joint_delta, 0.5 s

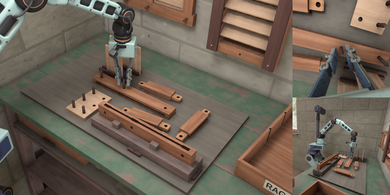R joints 31 45 0 77 0 59 -44, 538 -302 83, -1 0 -100, -22 97 0, 23. Torso joints 312. Base. Camera -476 -742 878, 74 25 -62, 33 -94 2

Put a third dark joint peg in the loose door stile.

R498443500541500517502500 B500500500
